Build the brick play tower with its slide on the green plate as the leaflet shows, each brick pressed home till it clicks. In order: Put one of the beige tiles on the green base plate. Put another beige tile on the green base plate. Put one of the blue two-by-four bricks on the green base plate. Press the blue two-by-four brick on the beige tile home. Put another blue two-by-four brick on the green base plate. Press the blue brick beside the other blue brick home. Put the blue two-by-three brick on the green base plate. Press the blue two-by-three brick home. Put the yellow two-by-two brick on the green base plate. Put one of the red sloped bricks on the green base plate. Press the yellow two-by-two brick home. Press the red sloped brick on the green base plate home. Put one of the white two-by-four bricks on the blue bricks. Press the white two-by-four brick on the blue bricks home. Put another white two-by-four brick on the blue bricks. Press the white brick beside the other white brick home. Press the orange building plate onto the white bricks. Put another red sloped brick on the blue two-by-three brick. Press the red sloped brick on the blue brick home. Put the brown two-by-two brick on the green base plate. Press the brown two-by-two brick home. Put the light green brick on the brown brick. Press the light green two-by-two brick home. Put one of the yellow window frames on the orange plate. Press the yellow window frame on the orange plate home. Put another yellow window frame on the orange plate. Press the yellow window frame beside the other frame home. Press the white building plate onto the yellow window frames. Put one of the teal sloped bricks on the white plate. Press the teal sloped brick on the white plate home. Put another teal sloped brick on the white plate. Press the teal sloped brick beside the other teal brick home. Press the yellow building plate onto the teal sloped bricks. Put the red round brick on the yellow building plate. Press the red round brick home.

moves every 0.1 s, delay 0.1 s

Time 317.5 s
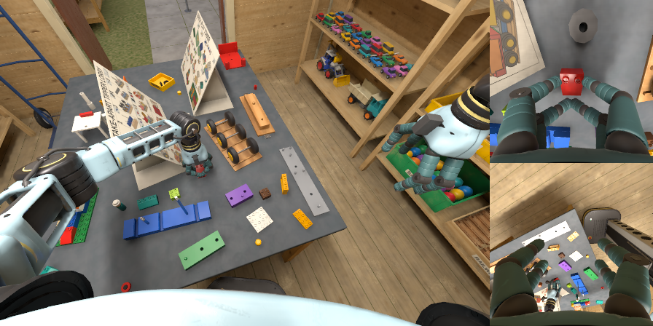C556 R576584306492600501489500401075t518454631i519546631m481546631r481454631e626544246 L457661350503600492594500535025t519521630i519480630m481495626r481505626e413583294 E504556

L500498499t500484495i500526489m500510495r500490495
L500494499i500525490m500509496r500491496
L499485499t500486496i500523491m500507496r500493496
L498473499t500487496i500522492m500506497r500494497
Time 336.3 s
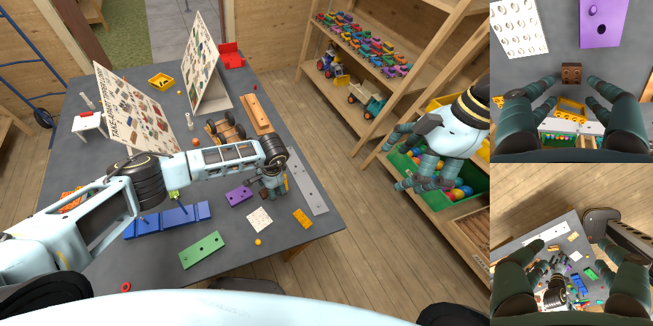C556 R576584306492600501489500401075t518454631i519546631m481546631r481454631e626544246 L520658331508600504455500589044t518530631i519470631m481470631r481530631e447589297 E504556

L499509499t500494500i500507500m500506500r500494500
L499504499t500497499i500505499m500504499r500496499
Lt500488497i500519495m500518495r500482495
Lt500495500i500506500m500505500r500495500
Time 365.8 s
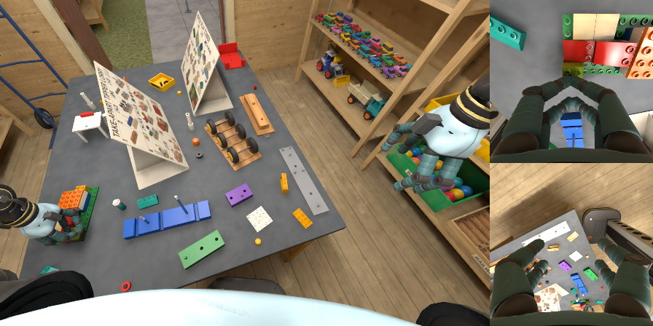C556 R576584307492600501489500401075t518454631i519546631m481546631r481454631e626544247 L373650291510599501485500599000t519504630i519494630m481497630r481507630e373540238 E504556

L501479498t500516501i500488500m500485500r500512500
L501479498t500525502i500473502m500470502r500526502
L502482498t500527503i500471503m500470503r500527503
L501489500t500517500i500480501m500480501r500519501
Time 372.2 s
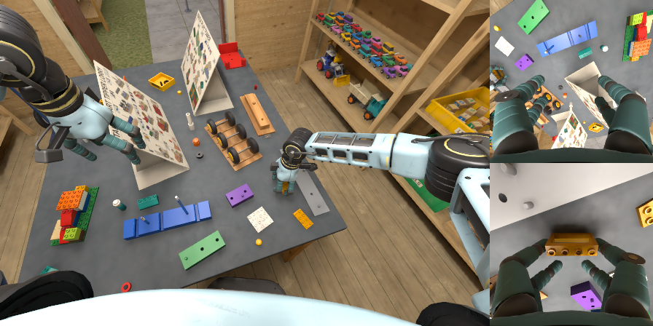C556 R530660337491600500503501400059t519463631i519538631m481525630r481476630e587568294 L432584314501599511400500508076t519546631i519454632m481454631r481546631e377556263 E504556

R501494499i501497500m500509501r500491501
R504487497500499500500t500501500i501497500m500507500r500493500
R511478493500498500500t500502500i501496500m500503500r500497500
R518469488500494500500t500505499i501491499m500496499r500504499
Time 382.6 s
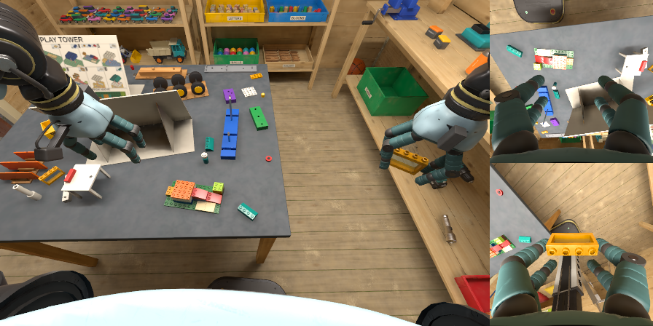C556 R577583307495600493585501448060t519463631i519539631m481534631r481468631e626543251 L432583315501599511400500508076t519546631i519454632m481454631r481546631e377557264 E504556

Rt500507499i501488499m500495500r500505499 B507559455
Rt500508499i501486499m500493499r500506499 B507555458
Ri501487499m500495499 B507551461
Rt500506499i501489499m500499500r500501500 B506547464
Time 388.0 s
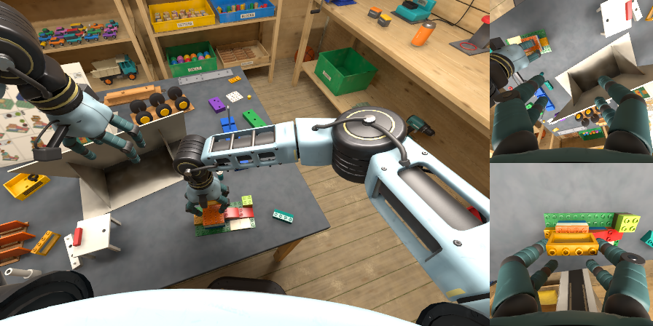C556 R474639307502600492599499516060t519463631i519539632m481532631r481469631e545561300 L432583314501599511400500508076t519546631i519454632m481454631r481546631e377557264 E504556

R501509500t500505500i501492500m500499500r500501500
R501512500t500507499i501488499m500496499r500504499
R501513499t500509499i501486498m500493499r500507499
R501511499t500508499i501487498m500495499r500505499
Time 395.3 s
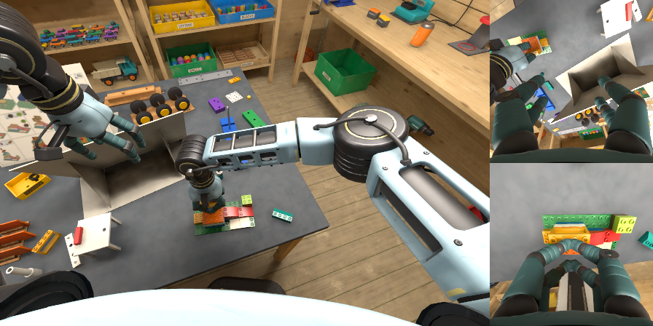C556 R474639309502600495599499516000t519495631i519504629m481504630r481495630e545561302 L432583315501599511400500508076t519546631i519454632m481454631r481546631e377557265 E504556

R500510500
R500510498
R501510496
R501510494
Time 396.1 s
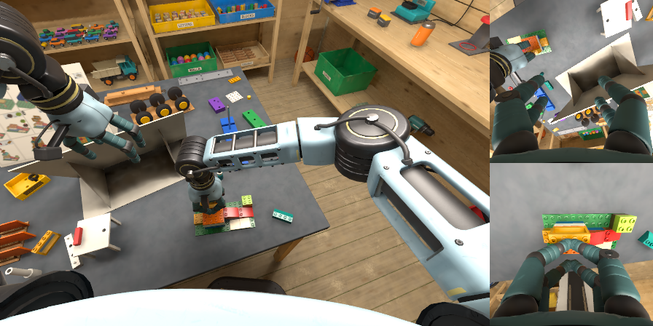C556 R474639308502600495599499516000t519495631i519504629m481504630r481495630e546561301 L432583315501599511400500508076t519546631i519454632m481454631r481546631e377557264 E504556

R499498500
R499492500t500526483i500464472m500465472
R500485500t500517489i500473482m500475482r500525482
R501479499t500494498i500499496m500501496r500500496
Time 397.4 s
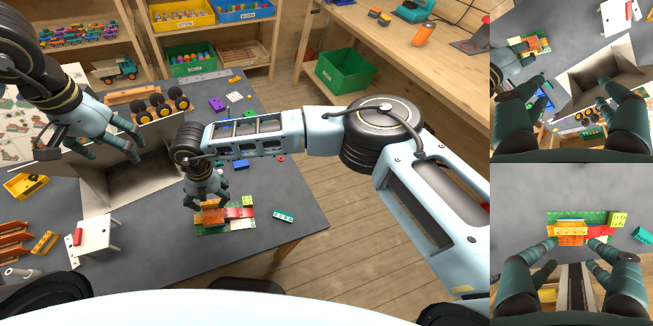C556 R474630307502600493599499516046t519469631i519531631m481531631r481469631e547557301 L432583314501599511400500508076t519546631i519454632m481454631r481546631e377557264 E504556

R528488499500502501500 L477515491500495500500
R543480498500506501500 L463524486500489500500
R554476497500511500500 L453529482500482500500
R563472497500514499500 L445533480500476500500
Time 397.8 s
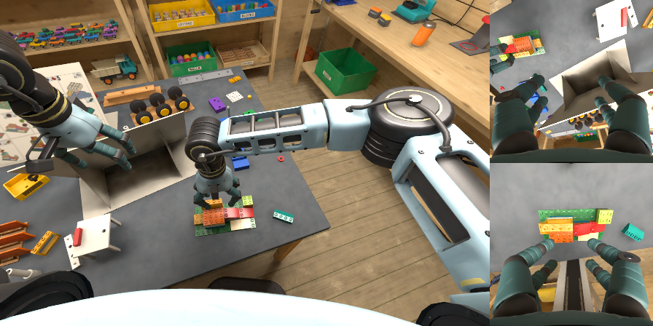C556 R486625307500600493599500511046t519469631i519531631m481531631r481469631e561553303 L422590311500599510400500497076t519546631i519454632m481454631r481546631e374543246 E504556

R568470497500516499500 L440536478500472500500
R571469498499517500500 L437538478500470501500
R572469498499517500500 L436539478500470501500e512474467
R572469497499517499500 L435539478500470501500
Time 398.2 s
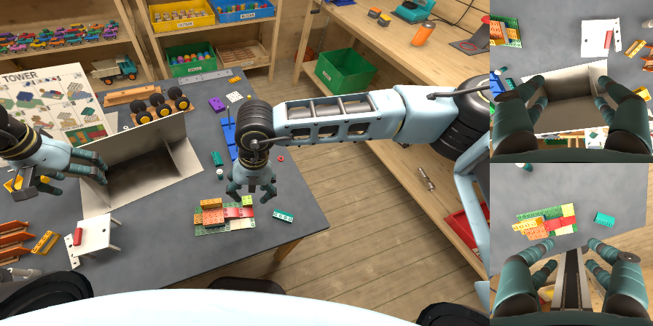C556 R509615307498600493600501492046t519469631i519531631m481531631r481469631e584546298 L401603304497600509407501464076t519546631i519454632m481454631r481546631e378527229 E504556

R572468497499517499500 L435539478500470501500
R571468497499517499500 L435540477499470501500
R572468497499517499500 L436540477499470501500
R572469497499517499500e550491447 L436540478499470501500
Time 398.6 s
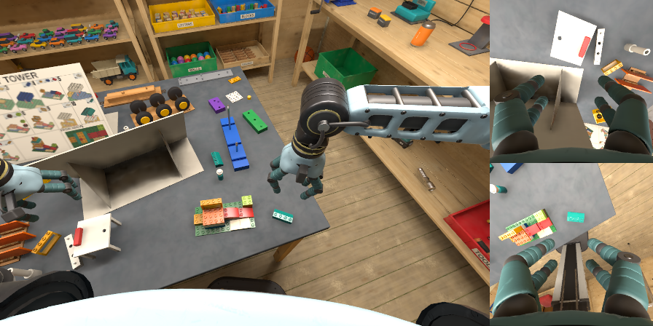C556 R532604307497600493596501472046t519469631i519531631m481531631r481469631e606543284 L379617297495600507424501435076t519546631i519454632m481454631r481546631e380524226 E504556

R572468497499517499500 L436540478500470501500
R572468497499517499500 L436541478500470501500
R571469497499517499500 L438541479500471501500e491521512
R567471497499516499500 L447542482499473501500
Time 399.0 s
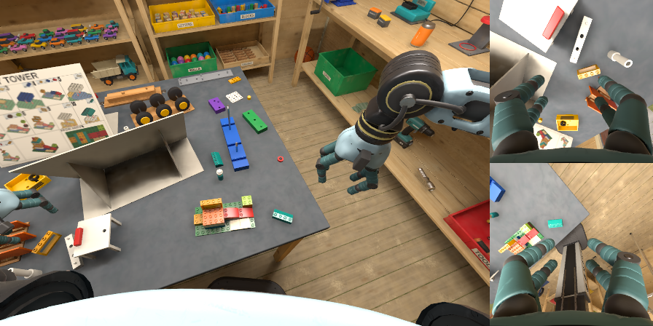C556 R556594307495600494589501454046t519469631i519531631m481531631r481469631e620542265 L357631289493600505451501413076t519546631i519454632m481454631r481546631e377528229 E504556

R560474497499514499500 L458543486499476500500
R550478498499510499500 L475541492500482500500
R540483498499507499500 L489537497500489501500
R526489498 L498525499500494501500
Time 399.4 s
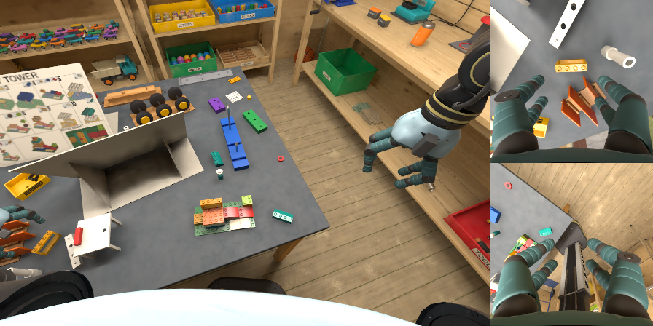C556 R574586307495600494582501442046t519469631i519531631m481531631r481469631e625543252 L346644286492600503473500404076t519546631i519454632m481454631r481546631e374536235 E504556

hold
L502504500
hold
hold
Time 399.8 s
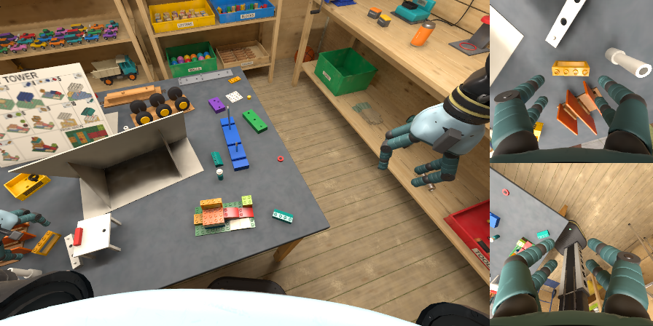C556 R577584307495600494581500441046t519469631i519531631m481531631r481469631e626544251 L345648285491600502475500403076t519546631i519454632m481454631r481546631e374538236 E504556

L501500500
L501503500
L501509500500501500500
L501516500
L501521500
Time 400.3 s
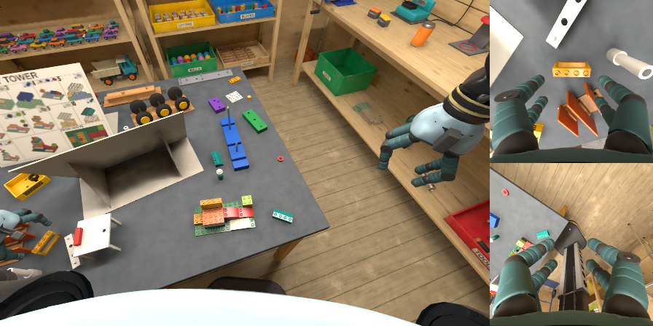C556 R577584307495600494581500441046t519469631i519531631m481531631r481469631e626544251 L346650286492600502475500403076t519546631i519454632m481454631r481546631e373540238 E504556

L501522500
L501520499
L501515499
R501500499 L501510499
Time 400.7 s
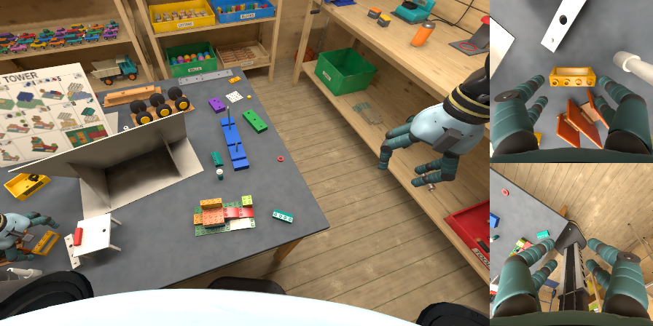C556 R577584307495600494581500441046t519469631i519531631m481531631r481469631e626544251 L346657286492600502474500403076t519546631i519454632m481454631r481546631e373544241 E504556

L500506499t500489500i500511500m500511500r500489500
hold
Lt500495500i500505500m500504500r500496500
Lt500497499i500508499m500508499r500492499
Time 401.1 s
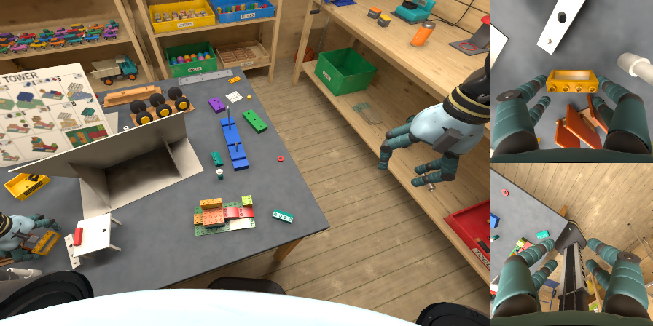C556 R577584307495600494581500441046t519469631i519531631m481531631r481469631e626544251 L346659286492600502474500403061t519538632i519461632m481462631r481538632e373545242 E504556

Lt500486497i500525495m500524495r500476495
Lt500474494i500540488m500539488r500460488
Lt500477495i500536490m500531490r500468490
Lt500475495m500516494r500483494
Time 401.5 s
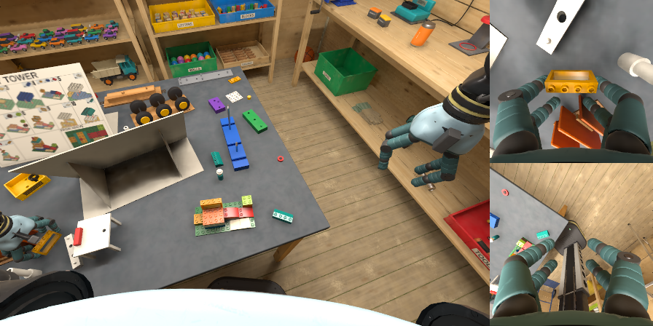C556 R577584307495600494581500441046t519469631i519531631m481531631r481469631e626544251 L346659286492600502474500403057t519536631i519463631m481488626r481513626e373545242 E504556

L501499499t500482497i500526494m500494503r500506503
Lt500486498i500520496m500483507r500515506
Lt500489499i500516498m500483506r500517506
Lt500491500i500513499m500486504r500514504
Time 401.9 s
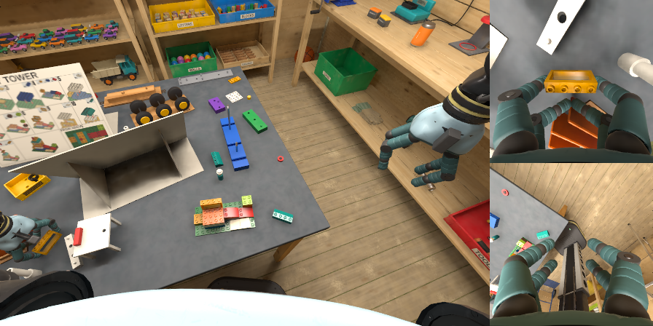C556 R577584307495600494581500441046t519469631i519531631m481531631r481469631e626544251 L346659286492600502474500403058t519536631i519462631m481486627r481513627e373545242 E504556

Lt500493500i500510499m500489502r500512502
L501495499t500494500i500509500m500492502r500509502
L501490499i500508499m500494501r500507501
L502479500500504500500t500495500m500495501r500505501
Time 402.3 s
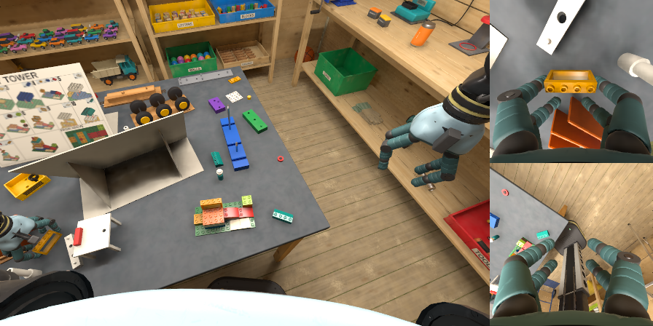C556 R577584307495600494581500441046t519469631i519531631m481531631r481469631e626544251 L346659286492600502474500403059t519536631i519461631m481474630r481526630e373544241 E504556

L504467500500509500500t500496500i500507500
L510455502500523500500
L517448504500537500500m500498500r500502500e507472473
L529446509500550500500
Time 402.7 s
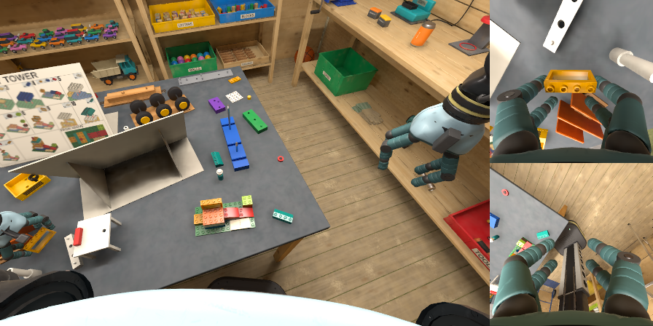C556 R577584307495600493581500441046t519469631i519531631m481531631r481469631e626544251 L348648286492600503460500409060t519537631i519461631m481470631r481530631e375536235 E504556

L540448512500557499500i500506500
L551455516500560499500
L558464518500562499500i500508499m500501500r500499500
L564473520500562500500t500495500i500510499m500502500r500498500e502497494
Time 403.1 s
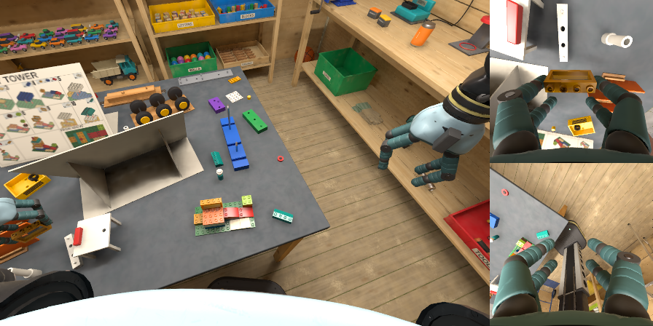C556 R577584307495600494581500441046t519469631i519531631m481531631r481469631e626544251 L361631291495600508413500451060t519536631i519460632m481469631r481531631e377528228 E504556

L567480520500562500500t500494500m500503500
L569485520500562500500i500509499m500502500
L570489518500562499500t500495499i500508499m500500499
L571491515500562499500i500507499m500499500r500501500
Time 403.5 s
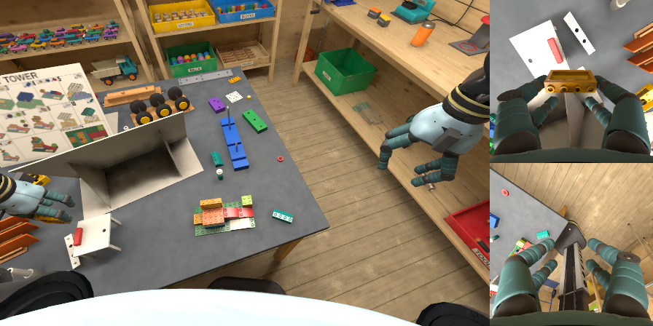C556 R577584307495600494581500441046t519469631i519531631m481531631r481469631e626544251 L383624299501600508402499521059t519536632i519461631m481471631r481530631e376530230 E504556

L572492512500562499500m500498500
L572493509500561499500t500496500i500507500r500502500
L572494506500561499500i500507500m500498500
L572495502500561499500
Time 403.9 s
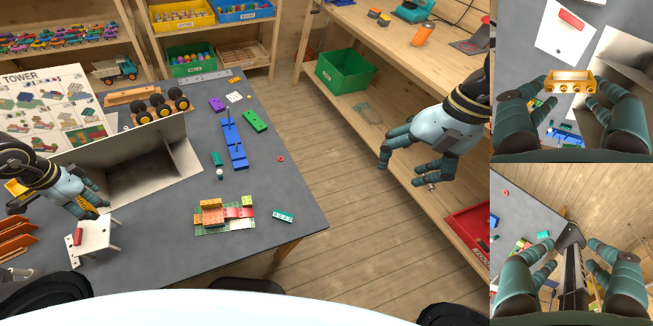C556 R577584307495600494581500441046t519469631i519531631m481531631r481469631e626544251 L407622303506600505441500581060t519536631i519461631m481470631r481531631e374538239 E504556

L573496498500561499500
L573497494501561499500t500495500i500508500m500501500r500499500
L573498491501561499500t500494500i500510500m500503500r500498500
L572499488500561499500t500494499i500510499r500497500e519556557
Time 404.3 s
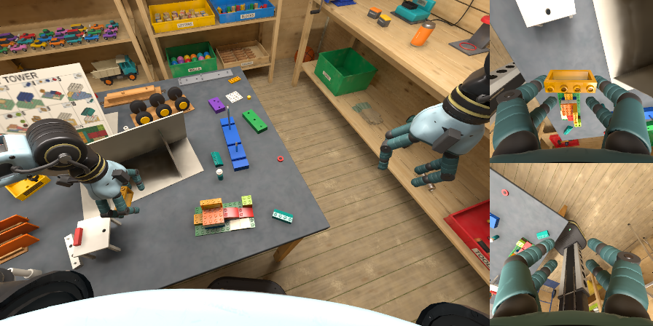C556 R577584307495600494581500441046t519469631i519531631m481531631r481469631e626544251 L432621303508600499509500600059t519536631i519461631m481469631r481531631e374554254 E504556

L572501487500560500500
L571505486500560500500t500495499i500509499m500501500r500499500
L570509486501560500500i500508500m500499500r500501500
L563515486500556499500t500496500i500507500m500498500r500502500
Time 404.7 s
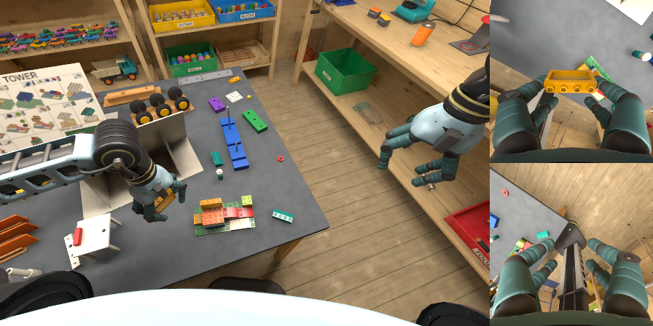C556 R577584307495600494581500441046t519469631i519531631m481531631r481469631e626544251 L456621299505600494572501569059t519536631i519461631m481471631r481529631e385572275 E504556

L554520487500549499500
L539525490500536499500m500498500r500502500
L525527493501524499500i500507500
L512520496
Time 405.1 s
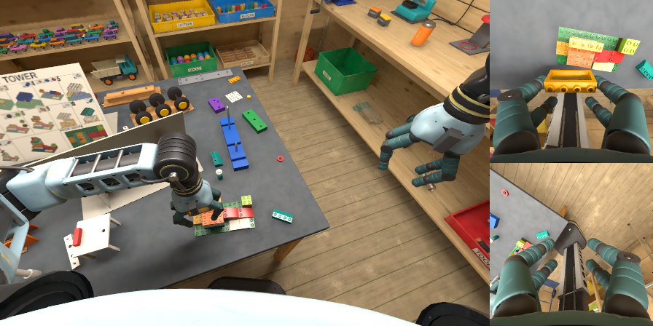C556 R577584306495600494581500441046t519469631i519531631m481531631r481469631e625544250 L473628296501600491597501522060t519537631i519461631m481470631r481531631e399582285 E504556

L504511498500505499500i500508499m500501500r500499500
Lt500494500i500509499m500502500r500498500
hold
hold
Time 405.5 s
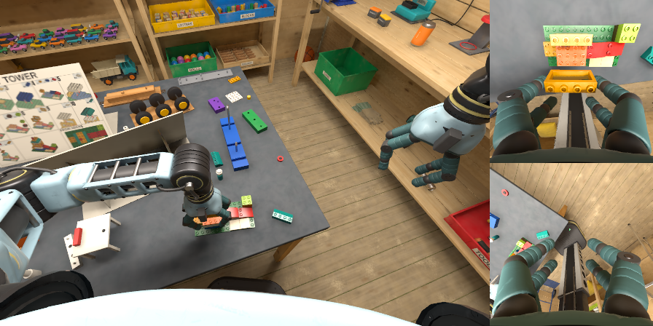C556 R577584306495600494581500441046t519469631i519531631m481531631r481469631e625544250 L475633295501600491599500515059t519537631i519461631m481470631r481530631e400583285 E504556

Lt500495499
Li500507499m500499500r500501500
hold
L498499499t500496500i500507500m500498500r500502500
Li500507500
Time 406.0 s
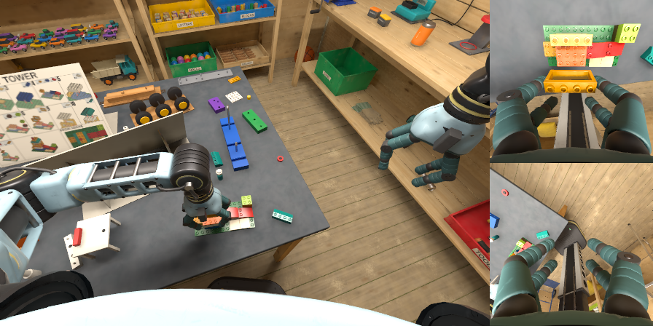C556 R577584307495600494581500441046t519469631i519531631m481531631r481469631e625544250 L475633295501600491599500515059t519536631i519460631m481470631r481530631e400583285 E504556

hold
L499500499
Lt500495500i500508500
Li500509500m500501500r500499500
Lm500502500r500498500
L500502499
L501505499501499500500m500501500r500499500
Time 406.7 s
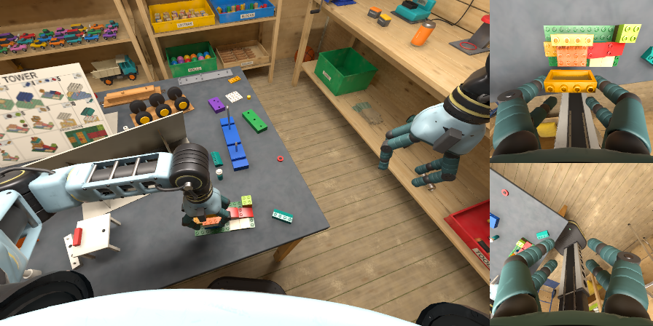C556 R577584307495600494581500441046t519469631i519531631m481531631r481469631e625544250 L475632295501600491599500515059t519537631i519461631m481470631r481530631e400583285 E504556

L502511500i500508499
L501517500i500507499m500499500r500501500
L501522499
L500524499t500496499m500498500r500502500
